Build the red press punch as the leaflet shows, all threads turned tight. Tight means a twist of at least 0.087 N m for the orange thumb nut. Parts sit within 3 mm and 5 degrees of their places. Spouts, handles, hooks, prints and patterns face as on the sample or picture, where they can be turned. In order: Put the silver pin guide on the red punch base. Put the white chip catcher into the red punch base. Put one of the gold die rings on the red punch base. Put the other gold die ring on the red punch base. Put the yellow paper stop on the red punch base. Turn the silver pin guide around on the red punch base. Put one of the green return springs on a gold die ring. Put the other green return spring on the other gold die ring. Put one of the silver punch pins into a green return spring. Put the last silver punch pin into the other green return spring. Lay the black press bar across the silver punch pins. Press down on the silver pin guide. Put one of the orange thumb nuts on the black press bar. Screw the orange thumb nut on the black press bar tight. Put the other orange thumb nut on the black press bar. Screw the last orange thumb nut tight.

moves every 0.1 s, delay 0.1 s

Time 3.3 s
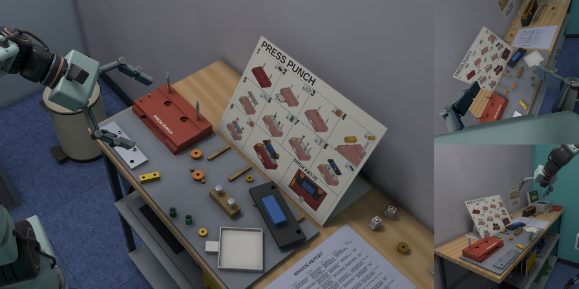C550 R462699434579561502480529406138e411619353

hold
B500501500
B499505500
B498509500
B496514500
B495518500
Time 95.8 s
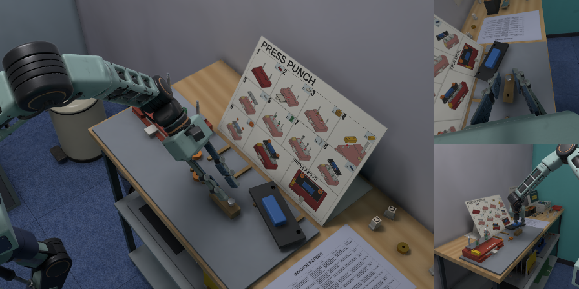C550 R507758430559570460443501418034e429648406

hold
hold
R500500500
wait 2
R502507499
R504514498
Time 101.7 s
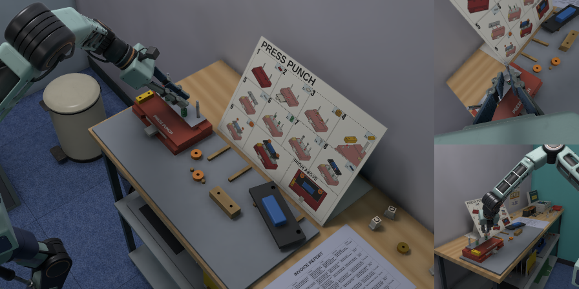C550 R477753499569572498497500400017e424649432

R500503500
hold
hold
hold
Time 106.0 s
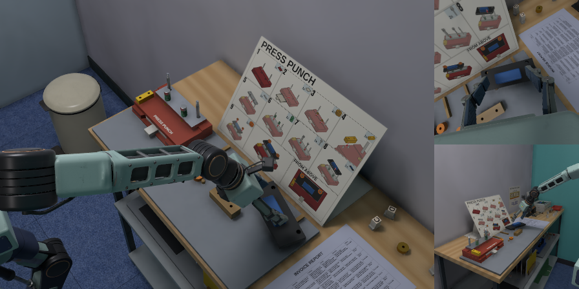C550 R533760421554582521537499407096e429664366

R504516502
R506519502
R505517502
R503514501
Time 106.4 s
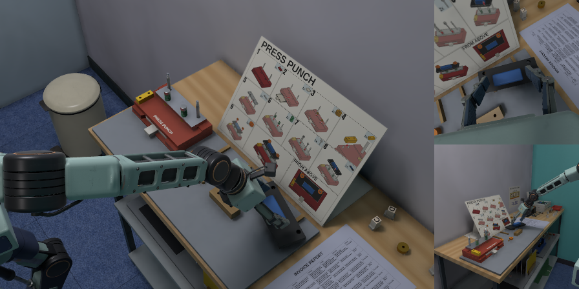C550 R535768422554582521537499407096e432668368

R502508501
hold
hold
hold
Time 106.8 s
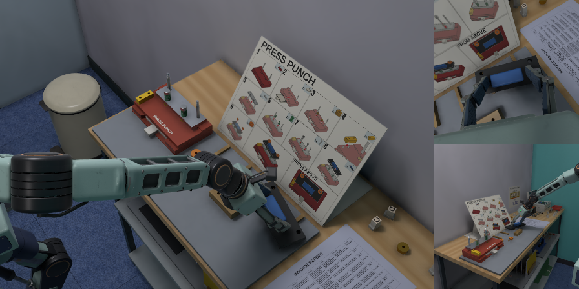C550 R536770422554582521537499407096e433669368

R500500500500500500476
hold
hold
hold
hold
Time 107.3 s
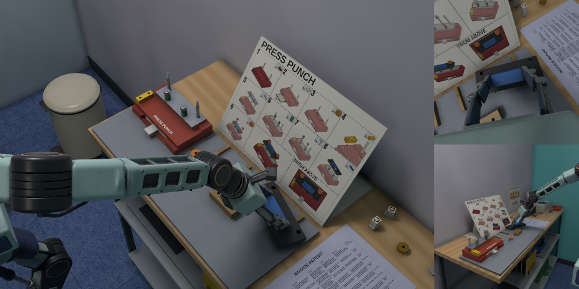C550 R536770422554582521537499407080e433669368

hold
hold
R500500500499500500490
hold
hold
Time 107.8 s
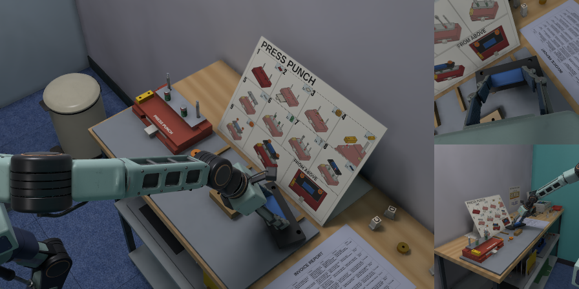C550 R536770422554582520537499407079e433669369

hold
hold
R500492500
R500481501
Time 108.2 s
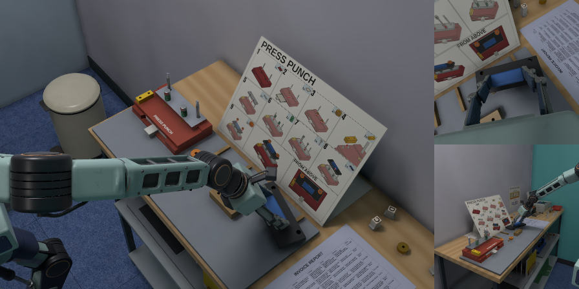C550 R536769422554582520537499407079e433668368

R497468505
R493460510501499500500
R485459519501498500500
R478462527500497500500
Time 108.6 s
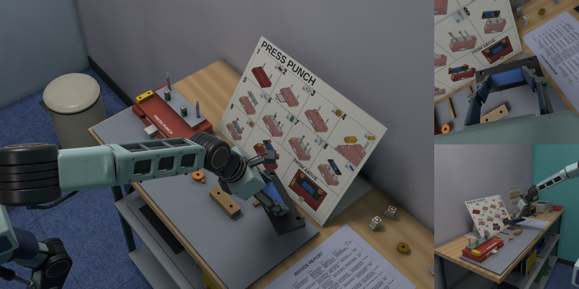C550 R532754426553582521538499407079e428661368

R473470535500496500500
R471477538500496500500
R469483540500496500500
R468487541500496500500
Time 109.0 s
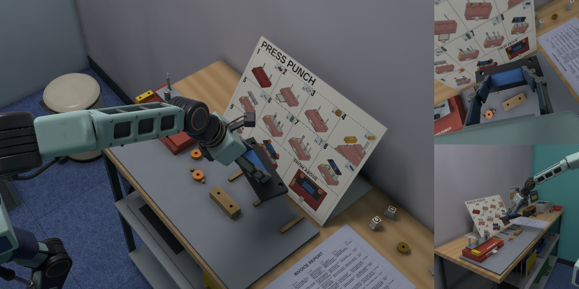C550 R520743443552582524543499410079e422649375

R468492541500495500500e492485516
R467494542501495500500e494487517
R466495542501496500500e493486520
R466497542500496500500
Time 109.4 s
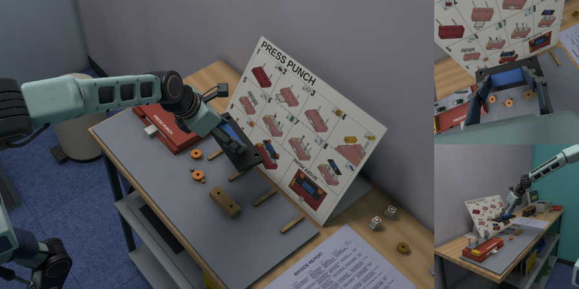C550 R505740461551582528549499413079e418642384

R466498542500495500500
R467499542500495501500
R467499541500495501500
R466499542501496500500
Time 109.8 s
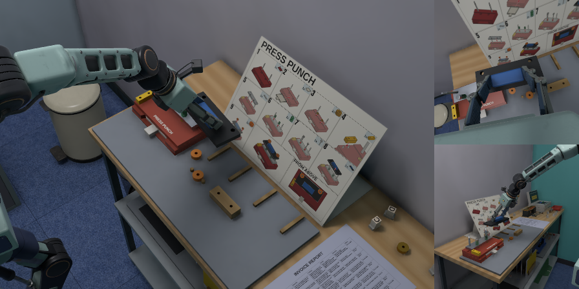C550 R491740480548582531555499416079e416638395

R467499541501496500500
R467499542500495500500e500498523
R469501539500496500500e502501521
R473502534501496500500
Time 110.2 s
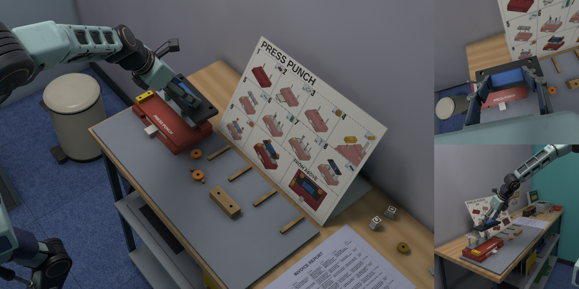C550 R477740498547582534559499420079e416637405

R479502525
R486503516500498500500
R493504508
R498504502
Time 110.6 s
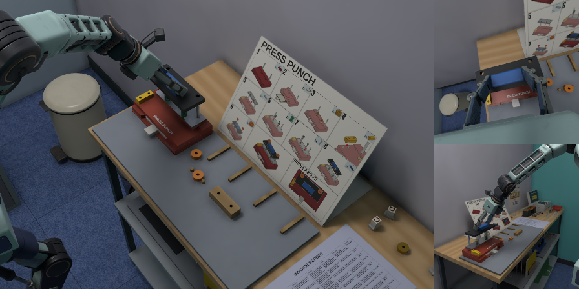C550 R470742506546582535562499422079e416637411

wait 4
R500499500
hold
hold
R499502500
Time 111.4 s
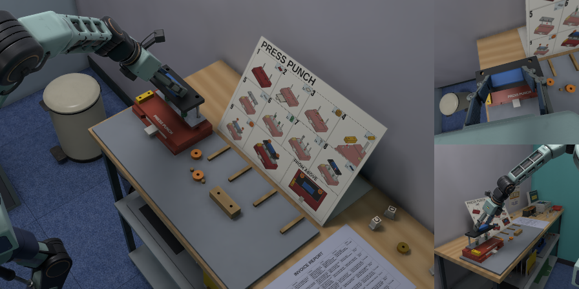C550 R470743506545582535562499422079e417638411

R499504500
R500506500
R500507500
R500507500
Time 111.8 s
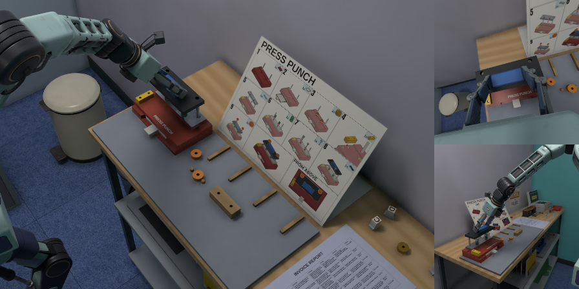C550 R470745506545582535562499422079e418639412

R499507500
R499506500
R500505500
hold
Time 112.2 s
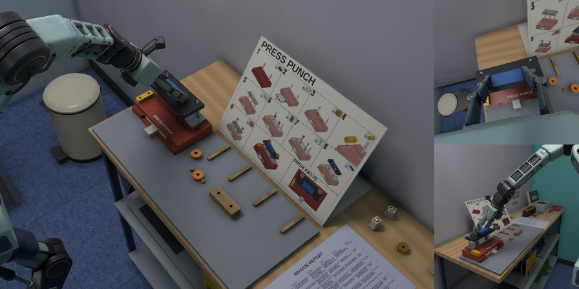C550 R470749506545582535562499422079e419640413

R500500499
hold
hold
R500501500
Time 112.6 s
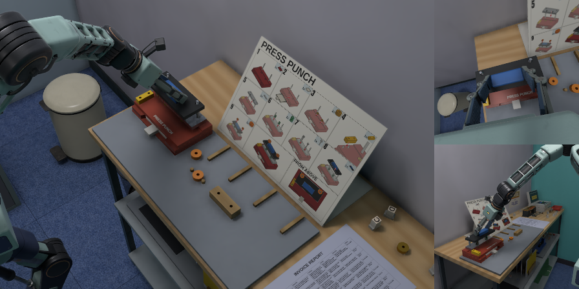C550 R470749506545582535562499422079e419640413

R499502500
R499503499
R499503499
hold
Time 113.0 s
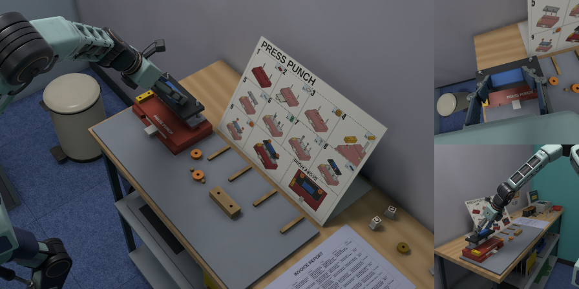C550 R470751506545582535562499422079e420640414

R499500500500500500510
R499500500500500500509
hold
hold
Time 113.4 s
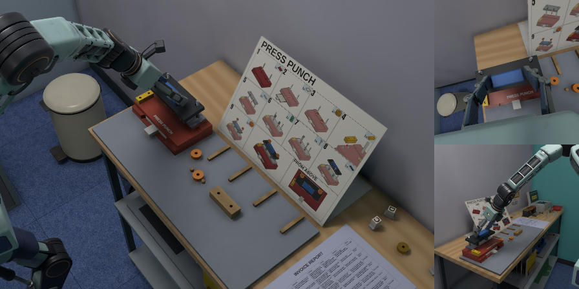C550 R470751506545582536562500422088e420640414

hold
hold
R498492498
R497483497500501500500
R498482496498510503500
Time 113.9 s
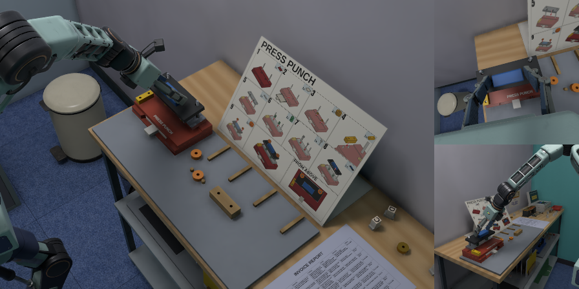C550 R469747505546582535562500421088e417638413

R500487498496519506500
R501493501495523508500
R501498501496525509500e512512520
R502501501497526510500
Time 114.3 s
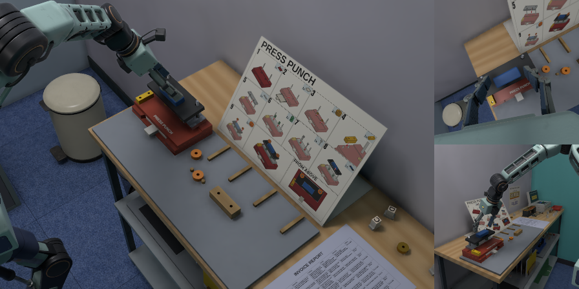C550 R469744505544588516533500406088e419640419

R503501502498527510500
R503500502498527510500
R502500502499526510500
R503501501501526510500
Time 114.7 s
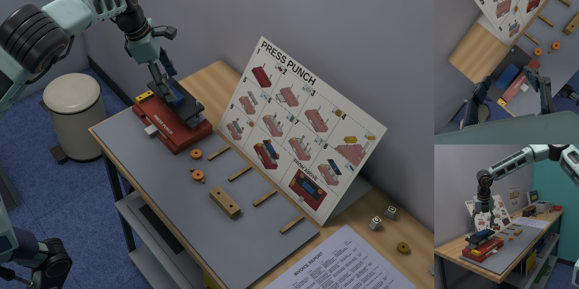C550 R470744506532595498493500400088e424647429

R502501502502526510500
R503500502503526509500
R502500503504525509500
R503500502505525509500
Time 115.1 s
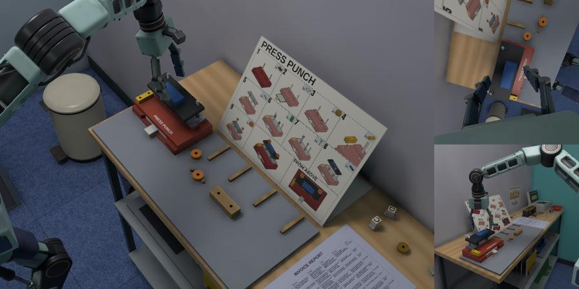C550 R471744507515599493455500411088e427653433

R503503502505525508500
R502508502506526508500
R501516503506523506500
R502527501504515504500
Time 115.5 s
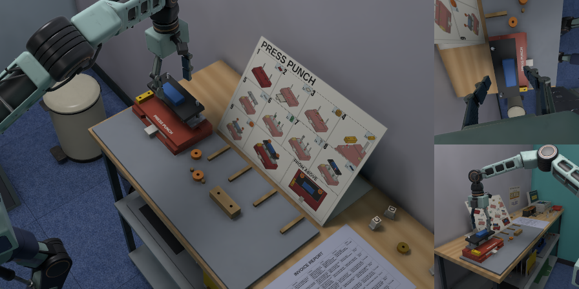C550 R472748508502600498425500434088e431658433

R501536500502506502500
R500533500
R499524500e507511499
R500514500
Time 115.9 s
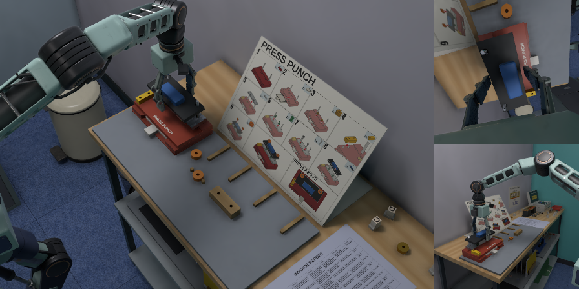C550 R472761508500600500422500438088e435663434

R500507499
R500502500
hold
hold
hold
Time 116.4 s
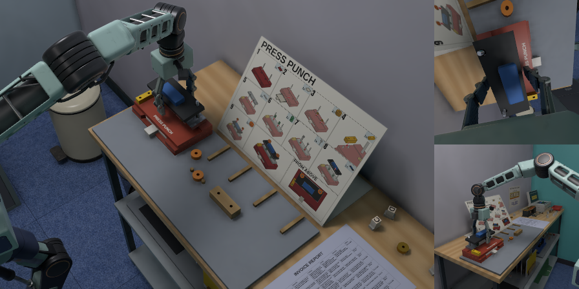C550 R472763508500600500422500438088e435664433

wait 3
R498504499
R497507498
R497507497
R498504498
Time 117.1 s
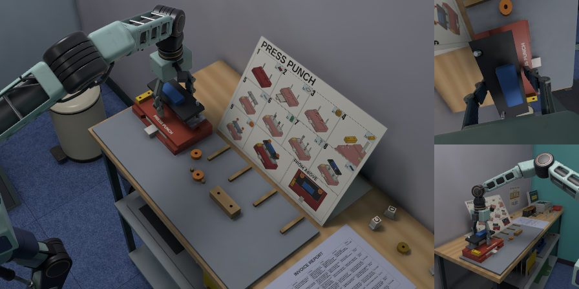C550 R471765507500600500422500438088e435664433

R499503499
R499503499
R499503499500500500500
R498503499
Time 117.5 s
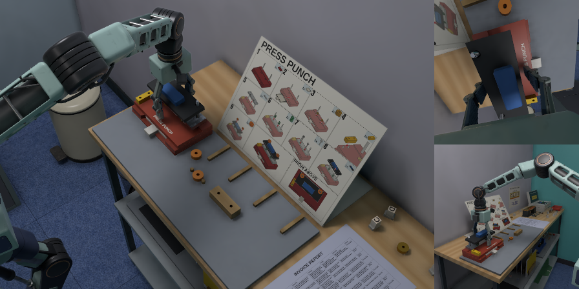C550 R471766507501600501422501438089e436664433

R498503499
R498503499
hold
hold
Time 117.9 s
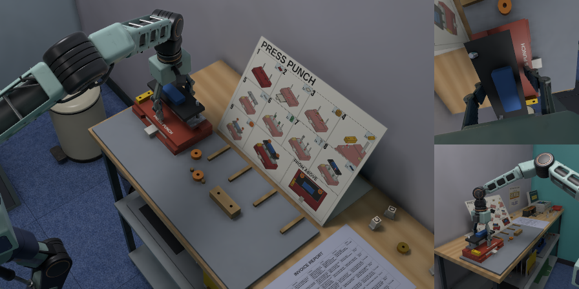C550 R471767507501600501422501438089e436664433

hold
R499502499
R499503499
R500502500
R501499501
R502497502
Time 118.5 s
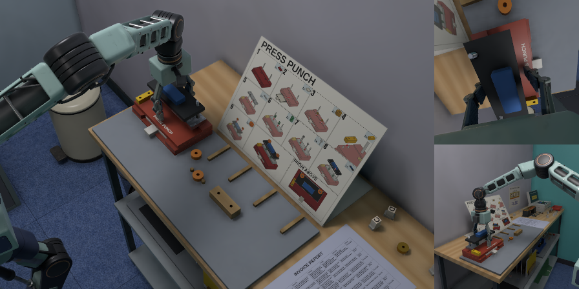C550 R471767507500600500422501438088e436665433

R502495502
R501496501
hold
hold
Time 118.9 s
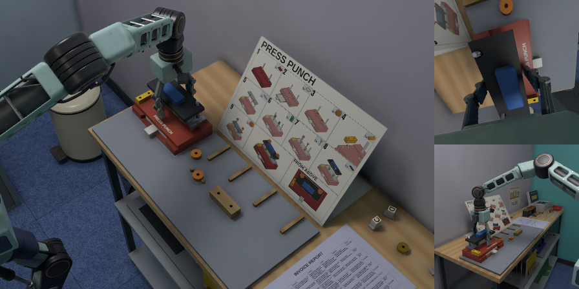C550 R472766507500600500422500438088e436665433

hold
R501491500
R501481500
R500469500
R501460498500499500500
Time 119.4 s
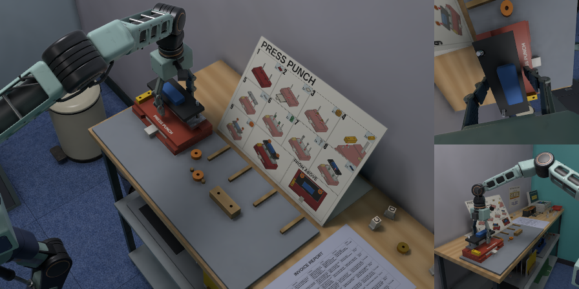C550 R472760507500600500422500438088e434662432

R505456490500496500500
R509460479500491500500
R515473465500486500500
R519487455500482501460
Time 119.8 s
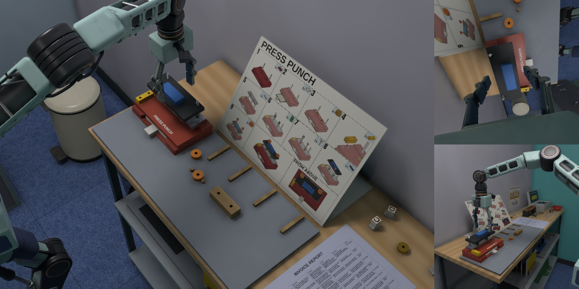C550 R475742501501600501428501430088e431654424

R521499451499479501460
R521509453499480500460
R517524460500483500463
R514536468500486500500
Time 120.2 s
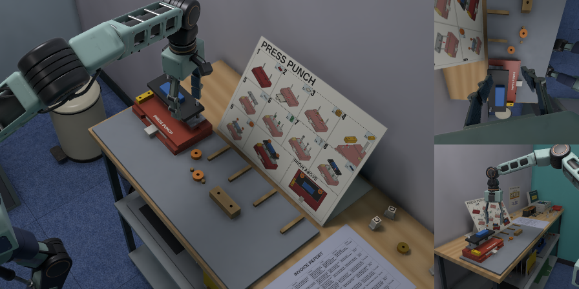C550 R484744480501600500452500412064e433654410

R509542479500491500500
R504541489500495500500
R501533495e511516498
R500524498
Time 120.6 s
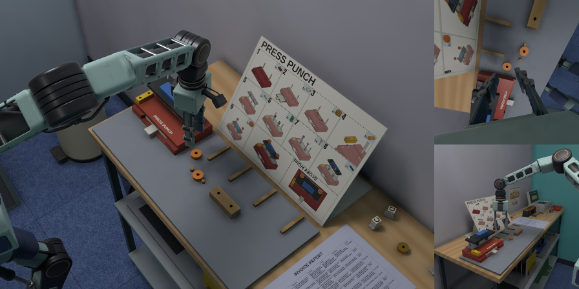C550 R487761472500600501463500407046e438661406

R501514500
R500507500
R500502500
R500501500
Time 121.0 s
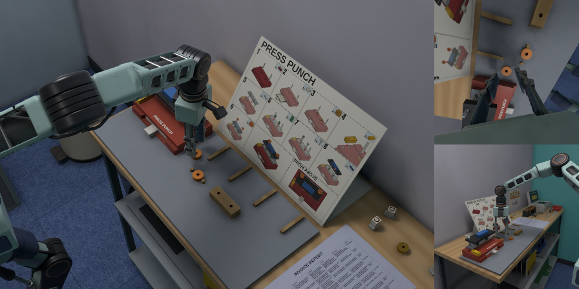C550 R487767472500600501463501407046e439663406

hold
hold
hold
R500507500
R500514500
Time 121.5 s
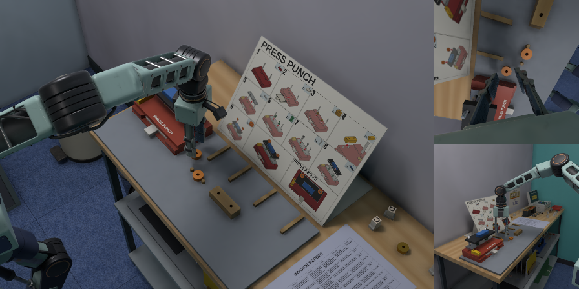C550 R487767472500600501463501407046e440664406

R500517500
R500515501
R500511501
R500508500
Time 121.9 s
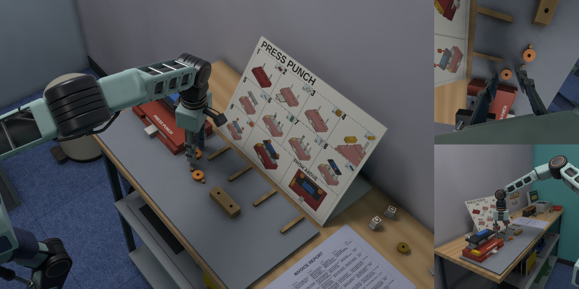C550 R487774472500600501463501407046e441667407

hold
hold
R500500500500500500480
hold
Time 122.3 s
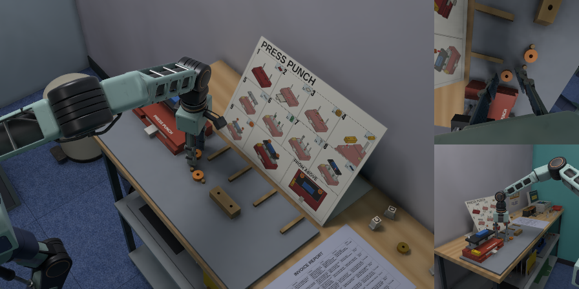C550 R487776472500600500463501407046e442667407

hold
hold
hold
hold
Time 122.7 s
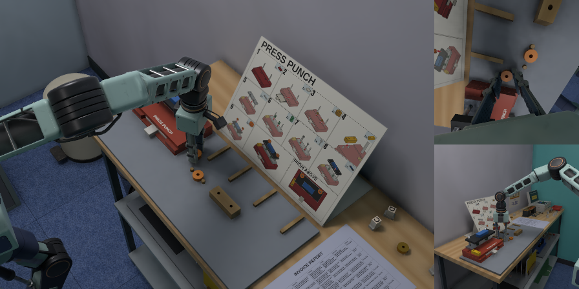C550 R487776472500600500463500407029e442667407

R500491500500500500496
R500481500
R499470500
R500462501
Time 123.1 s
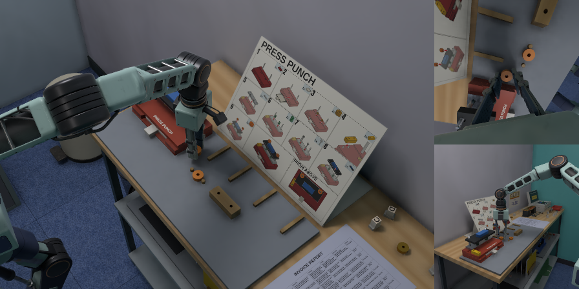C550 R487768472500600501463501407029e439663406

R498456505499496500500
R496453510499491500500
R493459520500483500500
R490470527500477500500
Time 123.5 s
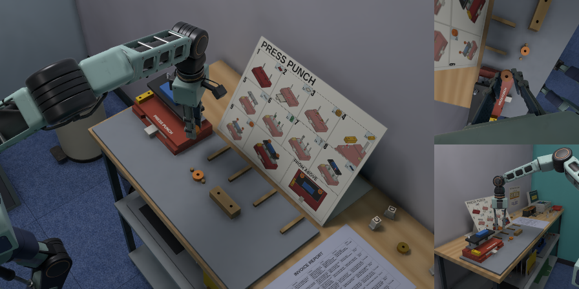C550 R485749477501600500476501403029e435656408

R488483531499474500500
R488491531500474500500
R488496531500474500500
R488498530500474500500
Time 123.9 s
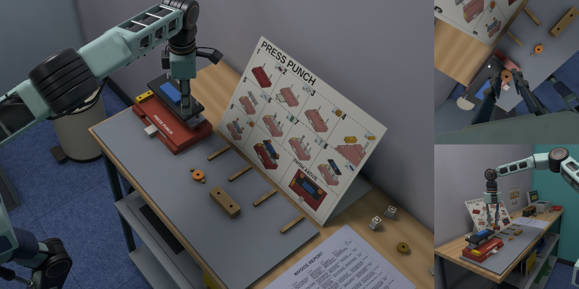C550 R480743490501600500516499401029e436658416

R487499532500474500500
R488499531500474500500
R488499532501473500500
R488500531501474500500
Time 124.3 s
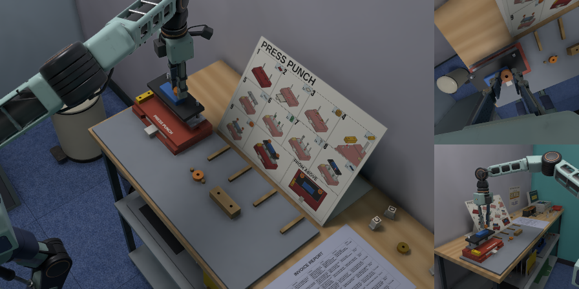C550 R475743504501600500554499416029e437663425

R487500531500474500500e502515522
R488500531500474500500e501515524
R488501531500473500500
R488502530500474500500
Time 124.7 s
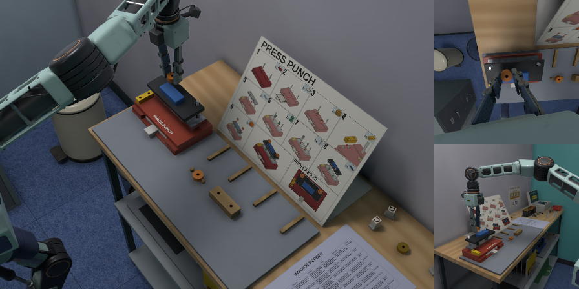C550 R469743517500600500582500443029e437669436

R491504523500480500500
R494507516501487500500
R497506508501493500500
R499505502
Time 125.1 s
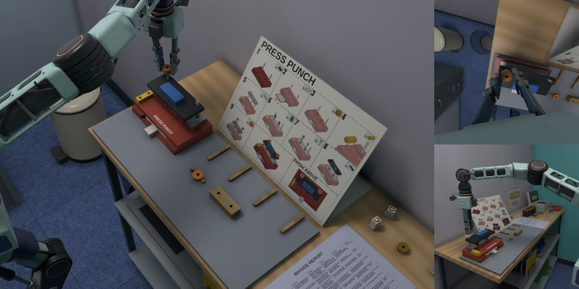C550 R466745525500600500593500463029e436673443

hold
hold
hold
hold
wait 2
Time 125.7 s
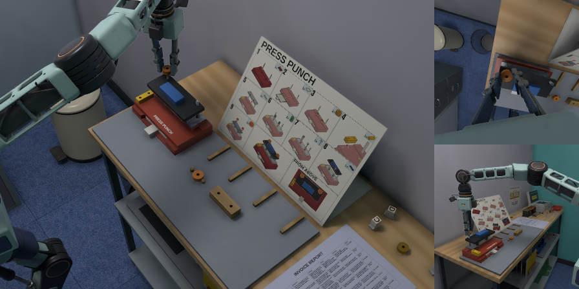C550 R466746525500600500593500463029e436673442

hold
R500502500
R500505500
R500506500
R500506500
R500506500
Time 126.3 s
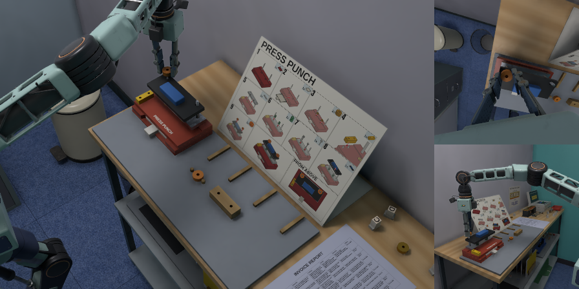C550 R466748525500600500593500463029e437674442

R500506500
R500504500
hold
hold
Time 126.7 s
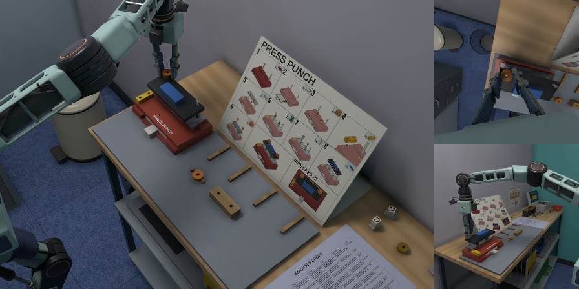C550 R466750525500600500593500463028e437675442

R500501500500523500500
R500501500500547500500
R500501500500556500500
R500501500500557500500
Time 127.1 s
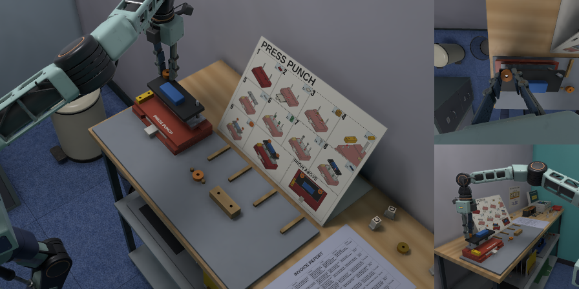C550 R466750525500600500567500426028e436672443

R500501500499556500500
R500501500499556500500
R500501499500555500500
R500501499500556500500
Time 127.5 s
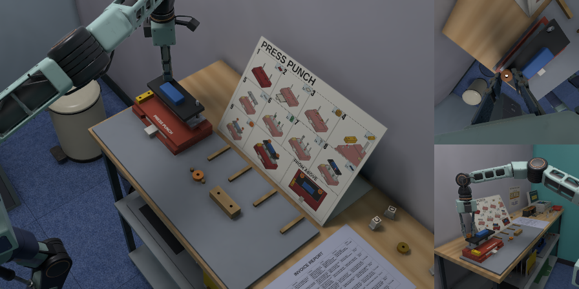C550 R466750525500600500489500401028e433668444

R500501499499557500500
R500501499499556500500
R500501499499556500500e495495503
R500501499500556500500
